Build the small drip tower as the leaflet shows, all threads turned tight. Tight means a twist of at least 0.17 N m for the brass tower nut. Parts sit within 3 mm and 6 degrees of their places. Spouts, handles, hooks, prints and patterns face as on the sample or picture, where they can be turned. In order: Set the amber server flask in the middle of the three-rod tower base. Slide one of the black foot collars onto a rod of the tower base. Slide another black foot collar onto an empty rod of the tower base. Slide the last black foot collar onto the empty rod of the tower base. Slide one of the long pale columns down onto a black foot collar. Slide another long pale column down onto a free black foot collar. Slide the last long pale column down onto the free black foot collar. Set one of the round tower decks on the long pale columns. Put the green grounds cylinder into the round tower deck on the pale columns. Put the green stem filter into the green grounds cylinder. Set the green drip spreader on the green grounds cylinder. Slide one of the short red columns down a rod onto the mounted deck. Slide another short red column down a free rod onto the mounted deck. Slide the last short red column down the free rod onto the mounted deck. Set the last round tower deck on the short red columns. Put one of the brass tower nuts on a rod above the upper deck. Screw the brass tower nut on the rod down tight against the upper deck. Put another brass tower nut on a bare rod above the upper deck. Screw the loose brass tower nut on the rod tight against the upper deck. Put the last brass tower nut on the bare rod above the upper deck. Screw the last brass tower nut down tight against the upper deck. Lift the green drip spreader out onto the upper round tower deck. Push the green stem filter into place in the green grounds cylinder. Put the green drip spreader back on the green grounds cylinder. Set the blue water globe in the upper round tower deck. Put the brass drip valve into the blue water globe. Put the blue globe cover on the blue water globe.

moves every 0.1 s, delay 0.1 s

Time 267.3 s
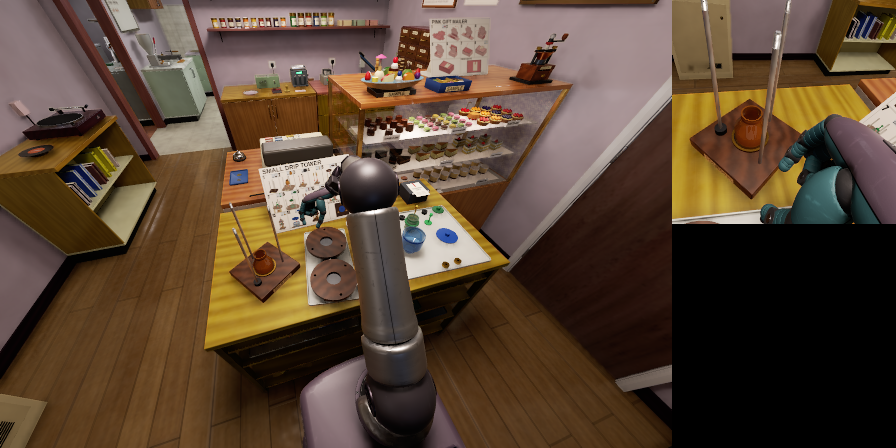C545 R483640392489589456403500525021t515521625i515572625m506544575r490540566l478539559e516560330

R517511516497487501500
R511505509498492500500
hold
hold
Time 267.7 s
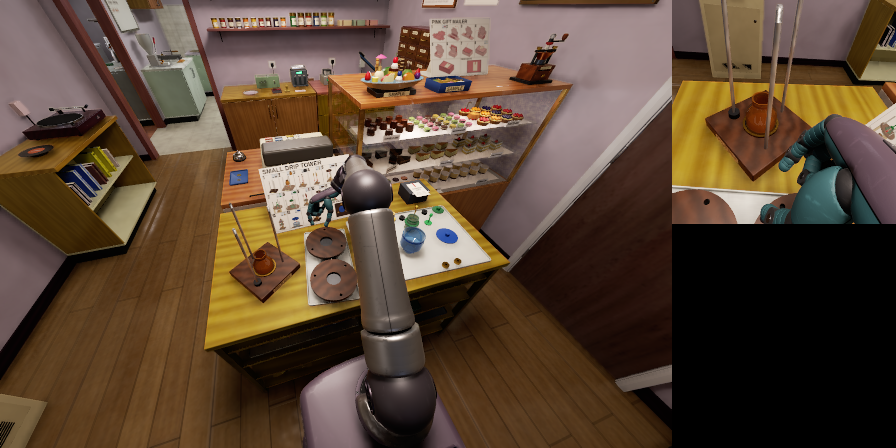C545 R488644396494588453401500513021t515521625i515572625m506544575r490540566l478539559e518568337

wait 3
R499499500
hold
R499500499
hold
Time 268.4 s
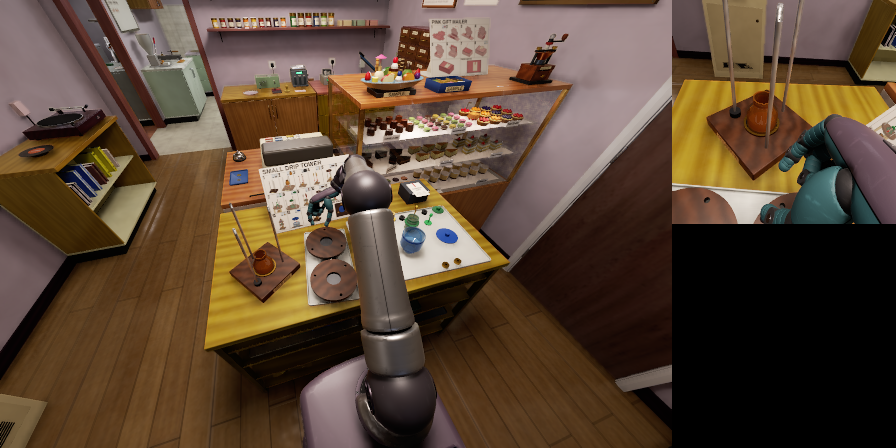C545 R487644396494588453401500513021t515521625i515572625m506544575r490540566l478539559e518569338

hold
hold
hold
B501495500
B502487500
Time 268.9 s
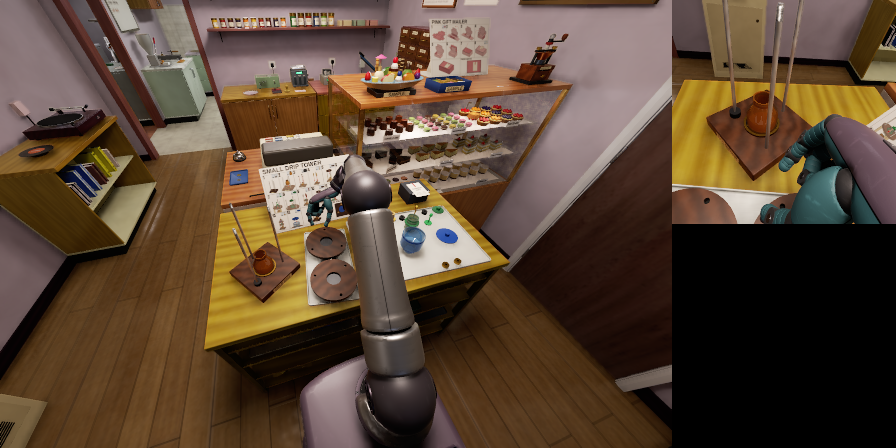C545 R487644396495588453401501513021t515521625i515572625m506544575r490540566l478539559e518569338

R502499500 B503477500
B504467499
B506458499
B507450499
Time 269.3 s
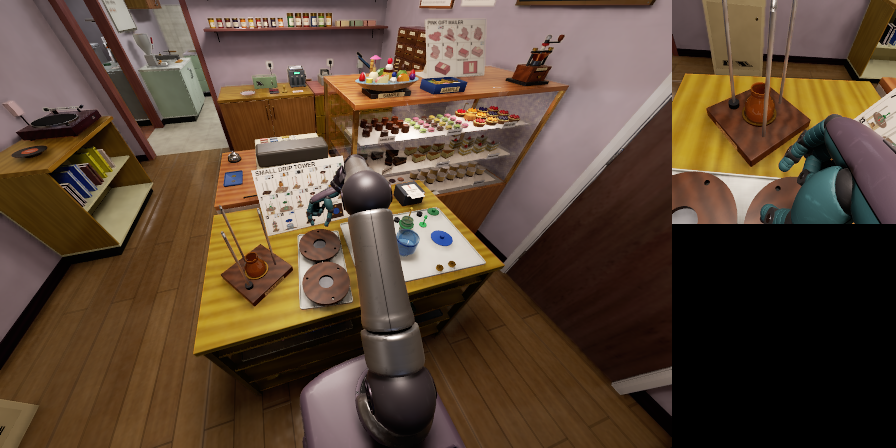C545 R488644397495588453401501513021t515521625i515572625m506544575r490540566l478539559e517569337

B508444499
B509438498
B509434498
B510430498
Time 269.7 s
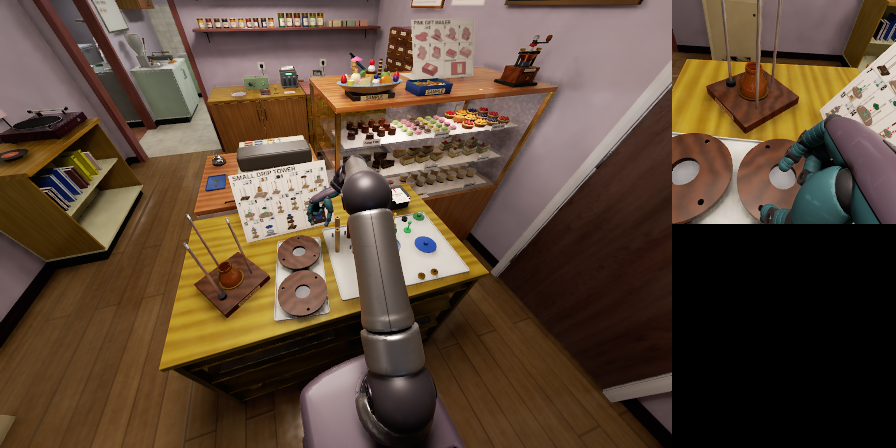C545 R488644397495588453401501513021t515521625i515572625m506544575r490540566l478539559e515569336

B510428498
B510428498
B510429499
B510430499
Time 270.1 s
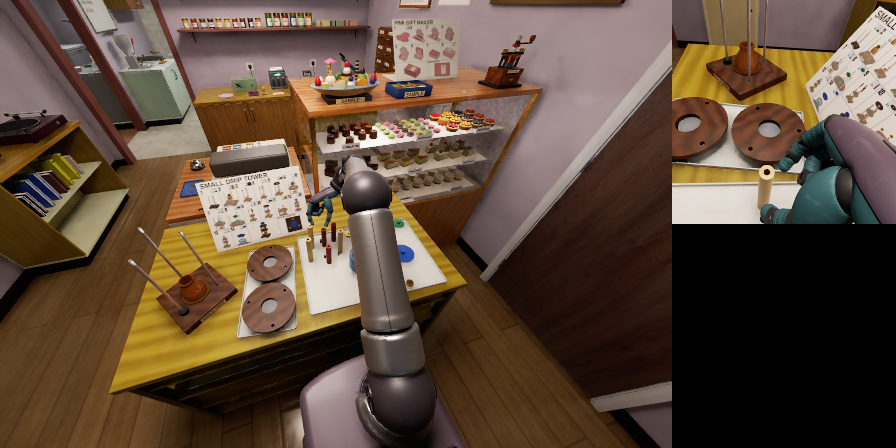C545 R487644396494588453401500513021t515521625i515572625m506544575r490540566l478539559e514569336

B509433499
B508438498
B508445499
B507451499
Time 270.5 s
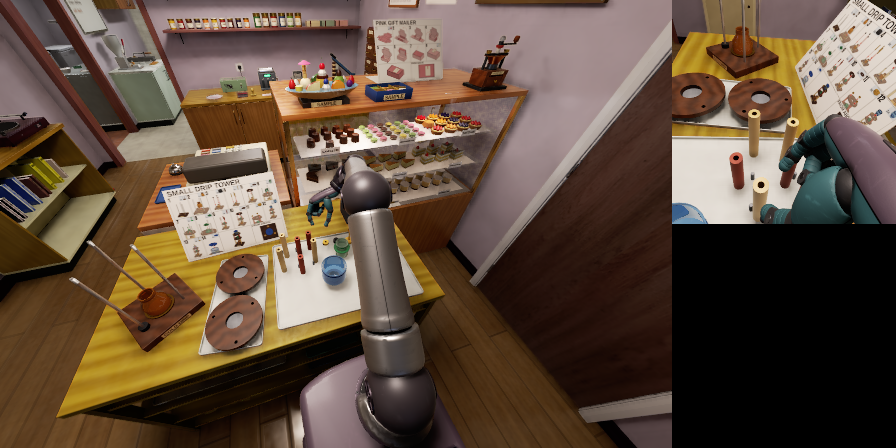C545 R487644396494588453401500513021t515521625i515572625m506544575r490540566l478539559e514569336

B506459499
B504467499
R499499498 B503477499
B502487500
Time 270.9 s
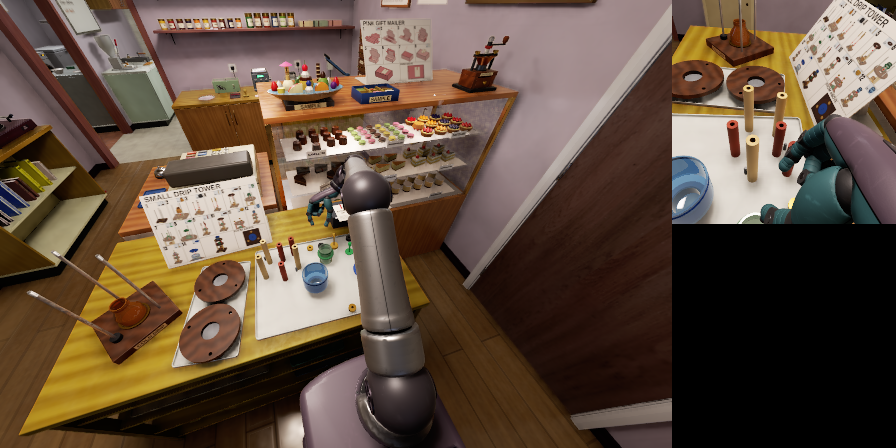C545 R487644396494588453401500513021t515521625i515572625m506544575r490540566l478539559e516569337

hold
hold
hold
hold
